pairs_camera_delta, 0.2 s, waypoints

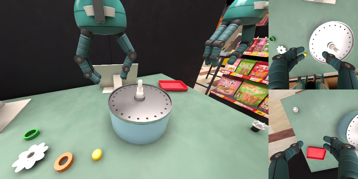R 267 -89 270, 0 86 50, -98 9 -17, 55, tips 0 -36 146, 12 35 147, -12 35 147. L -60 -37 224, 0 87 50, 98 -10 17, 48, tips 0 33 145, 12 -32 146, -12 -32 146. Base. Head -11 30. Camera 253, 0 -87 -50

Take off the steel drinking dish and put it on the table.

R: position x=+0 y=+0 z=+0 rotation rx=+0.0 ry=+0.0 rz=+0.1 grip=+1 thumb thumb_x=+0 thumb_y=+0 thumb_z=+0 index index_x=+0 index_y=+1 index_z=+1 middle middle_x=+0 middle_y=+0 middle_z=+0 | L: position x=+76 y=-6 z=+16 rotation rx=+0.2 ry=+0.3 rz=+0.2 grip=+1 thumb thumb_x=+0 thumb_y=-1 thumb_z=+0 index index_x=+0 index_y=+0 index_z=+0 middle middle_x=+0 middle_y=+0 middle_z=+0 | base forward=+0 left=+0 turn_left=+0.0 | head pan=+0.1 tilt=-0.1
